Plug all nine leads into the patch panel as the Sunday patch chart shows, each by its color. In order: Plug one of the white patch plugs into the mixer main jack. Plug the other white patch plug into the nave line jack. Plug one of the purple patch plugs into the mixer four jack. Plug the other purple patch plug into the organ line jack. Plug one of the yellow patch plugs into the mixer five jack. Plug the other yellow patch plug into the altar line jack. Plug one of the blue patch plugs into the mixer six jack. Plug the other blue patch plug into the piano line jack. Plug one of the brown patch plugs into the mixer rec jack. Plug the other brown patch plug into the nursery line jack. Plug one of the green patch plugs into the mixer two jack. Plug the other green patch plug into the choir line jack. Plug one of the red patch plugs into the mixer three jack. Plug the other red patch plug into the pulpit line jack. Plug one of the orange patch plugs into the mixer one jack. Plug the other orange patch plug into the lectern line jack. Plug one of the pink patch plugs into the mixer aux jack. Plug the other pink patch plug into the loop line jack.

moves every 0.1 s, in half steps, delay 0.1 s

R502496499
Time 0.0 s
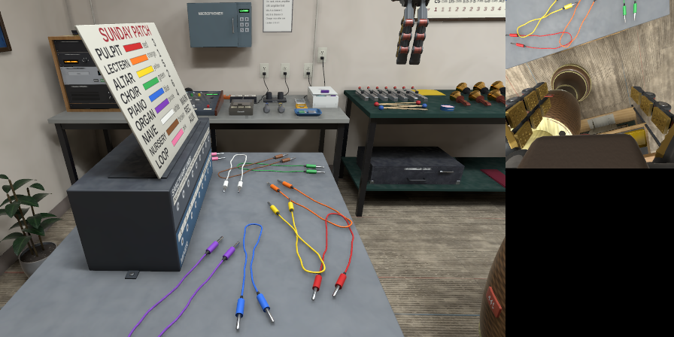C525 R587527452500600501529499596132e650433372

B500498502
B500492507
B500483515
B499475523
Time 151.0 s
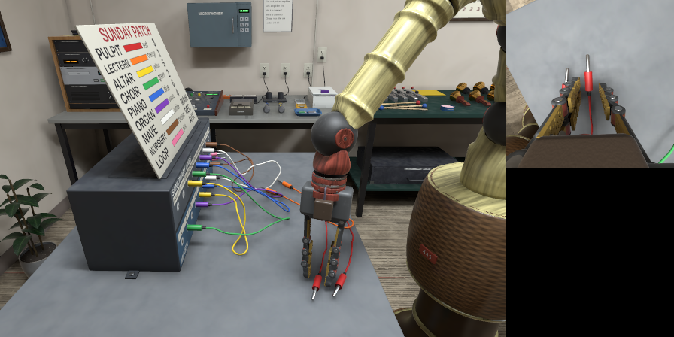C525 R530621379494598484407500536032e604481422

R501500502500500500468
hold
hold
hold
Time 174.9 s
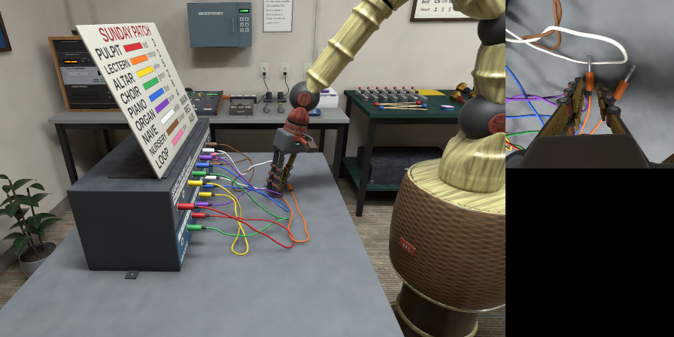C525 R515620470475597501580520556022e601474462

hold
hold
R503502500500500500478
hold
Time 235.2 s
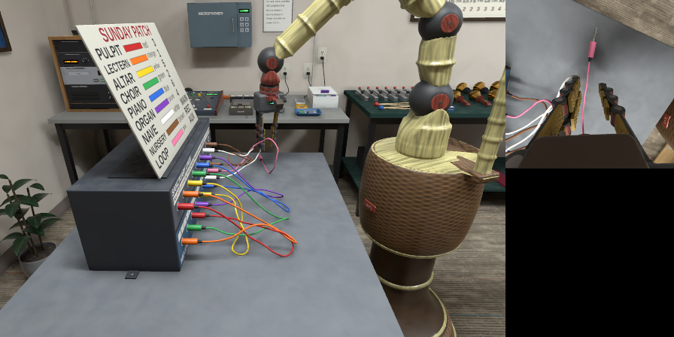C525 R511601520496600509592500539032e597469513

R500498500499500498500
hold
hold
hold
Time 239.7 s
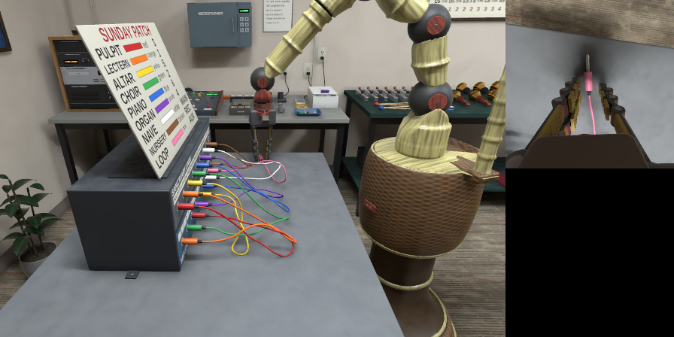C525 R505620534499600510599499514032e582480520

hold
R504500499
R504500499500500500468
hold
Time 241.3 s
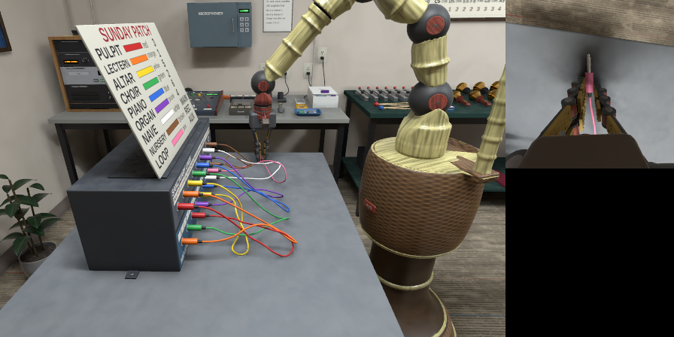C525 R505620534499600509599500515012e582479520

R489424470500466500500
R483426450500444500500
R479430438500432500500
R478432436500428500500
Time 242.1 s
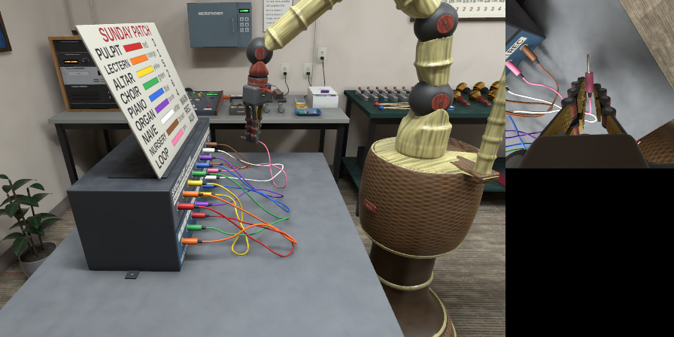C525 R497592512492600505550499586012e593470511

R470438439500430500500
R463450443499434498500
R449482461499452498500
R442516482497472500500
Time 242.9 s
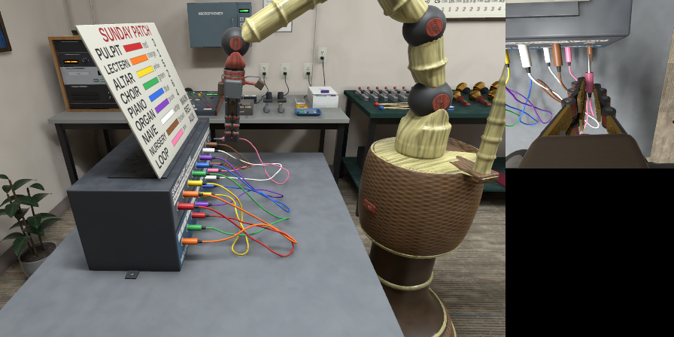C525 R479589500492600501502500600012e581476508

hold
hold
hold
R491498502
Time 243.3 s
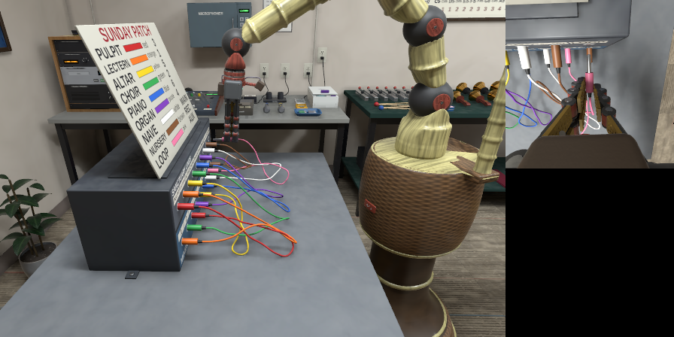C525 R479589500491600501502500600012e581476508

R484494502501500502500
R484494502
R486496501
R481496502
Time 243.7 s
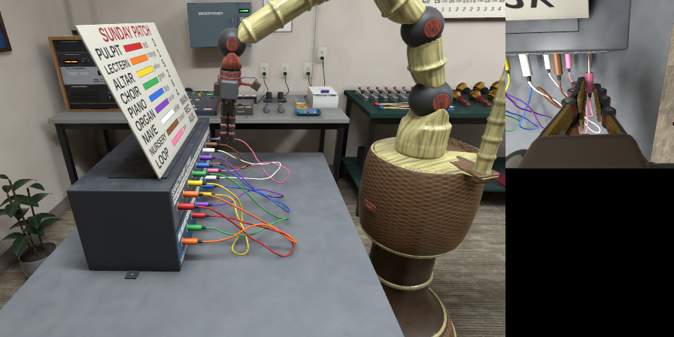C525 R476588500491600501502499600012e578477507

R477496503
R470496503
R467498503
R465496504
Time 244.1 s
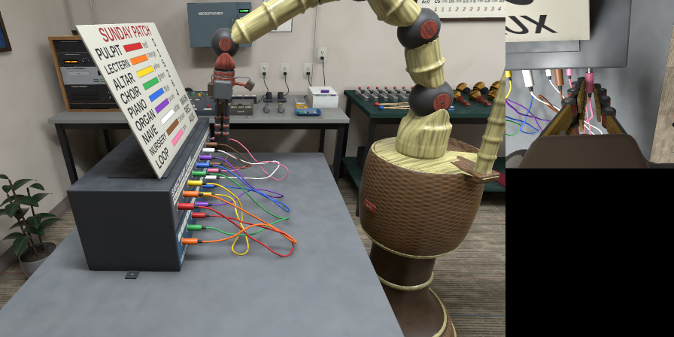C525 R471588500493600501502499600012e573481507

R461496502
R461496502
R471496502
R480496503
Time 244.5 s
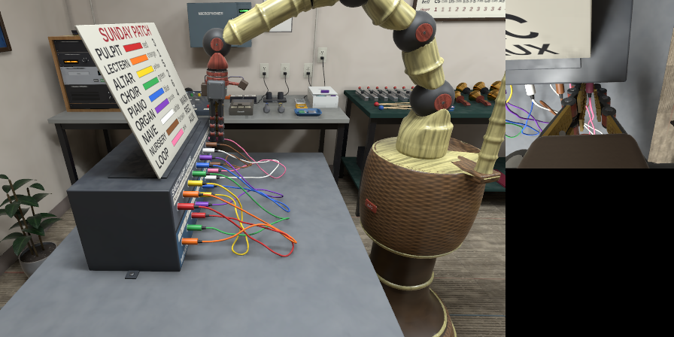C525 R468588500494600501502499600012e569484507

R487496503
R494496502
R497496502
R497496502
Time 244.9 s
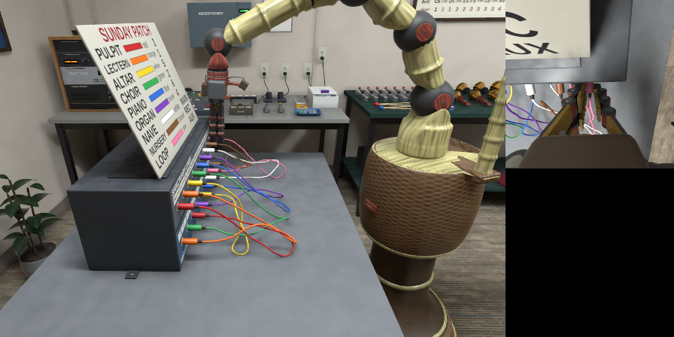C525 R468588500493600501502499600012e571483507

hold
hold
R497496502499500506510
R497496502499500506506
hold
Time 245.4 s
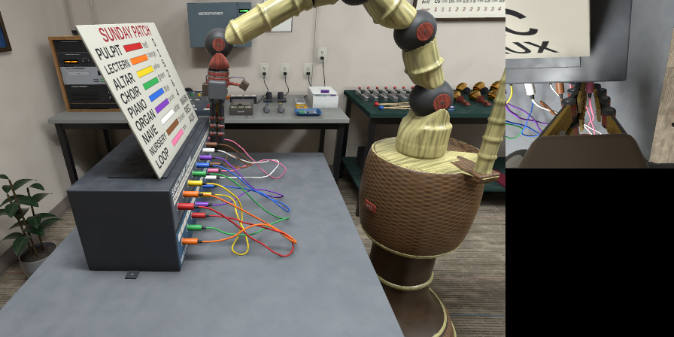C525 R468588500492600501502499600012e572482507

hold
hold
hold
R510480500
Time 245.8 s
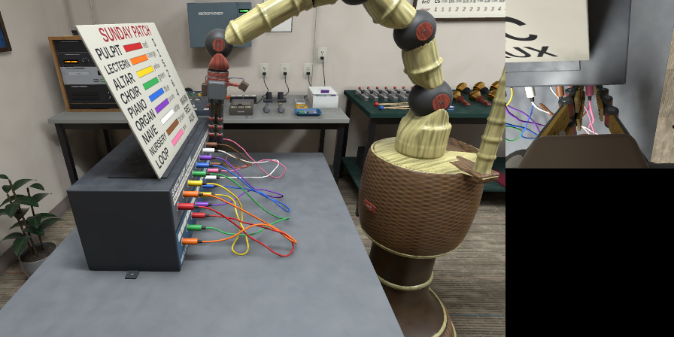C525 R467589501491600501502499600018e572481508

R514458499
R529442498500500500522
R556438497
R580444495
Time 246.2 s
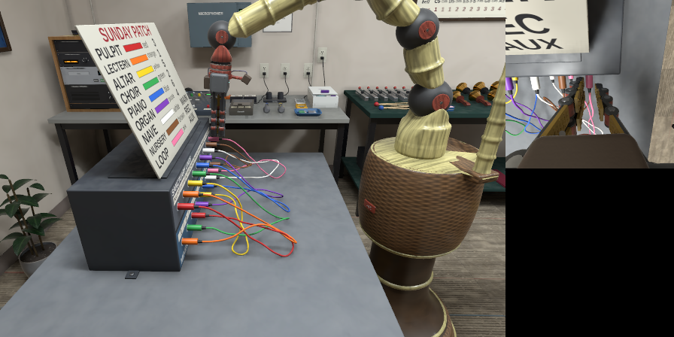C525 R472580500490600501502499600018e580475508

R595448494500502500500
R600454495
R599456496500502497500
R587460498
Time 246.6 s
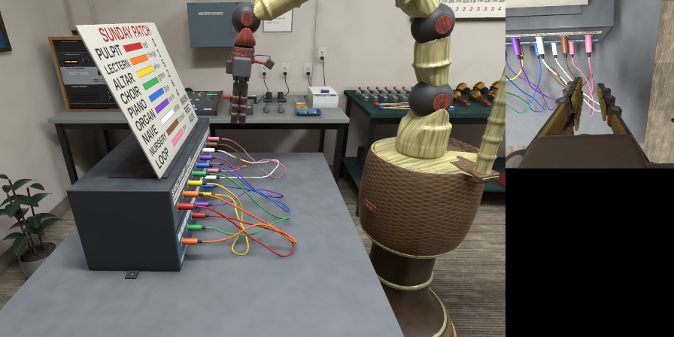C525 R491570500489599501503499600033e600465509

R570466498
R547478499499502498500
hold
R506498501
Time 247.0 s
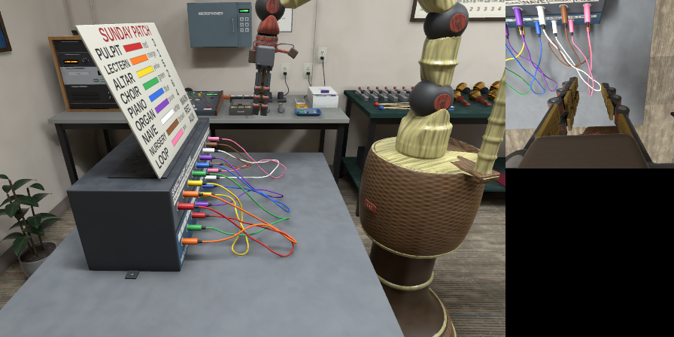C525 R504564499489599501504500600040e610461509

R500500500500500497500
R501498502
hold
hold
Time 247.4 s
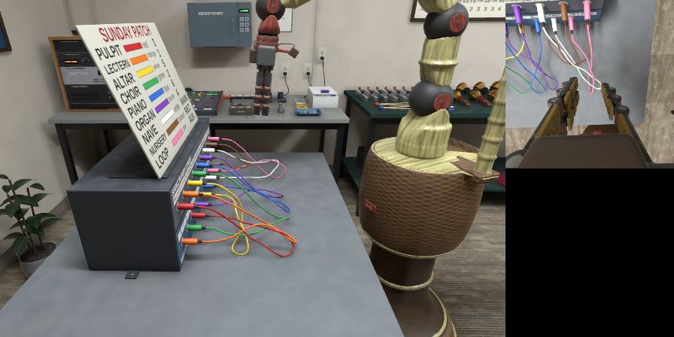C525 R504565499491600501504499600040e609461509

hold
R502496503
hold
hold
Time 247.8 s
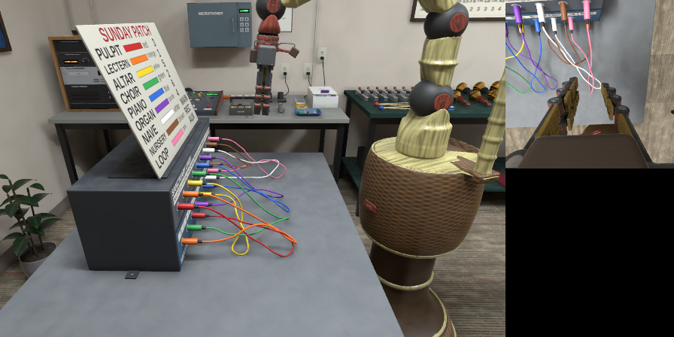C525 R504565499491600501504499600040e609461509

hold
hold
hold
hold
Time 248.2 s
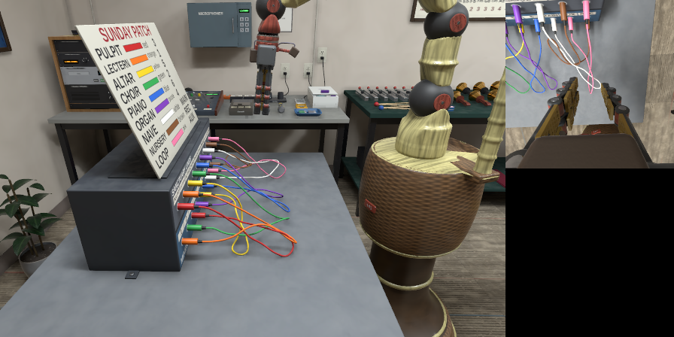C525 R504565499491600501504499600040e609461509

hold
hold
hold
hold
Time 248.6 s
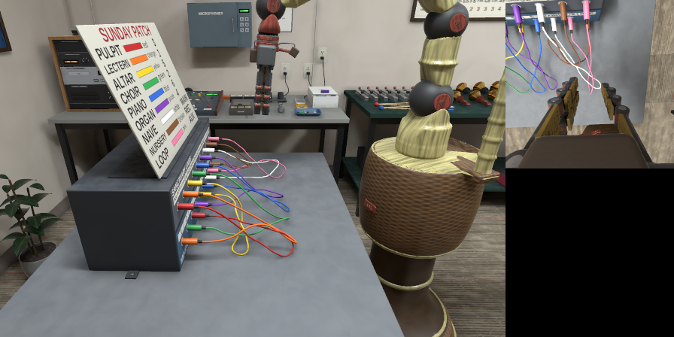C525 R504565499491600501504499600040e609461509

done
